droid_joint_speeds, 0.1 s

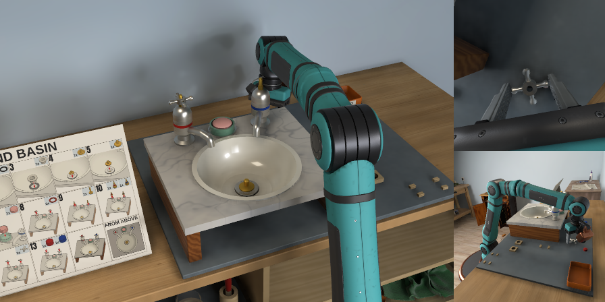R joints 4 19 83 6 85 38, 819 -28 32, -12 11 -99, 68 73 0, 61. Camera -496 402 924, 79 -18 -58, -25 -97 -3

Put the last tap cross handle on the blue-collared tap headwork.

[-0.01, -0.07, -0.29, 0.04, 0.33, 0.36, 0.54]
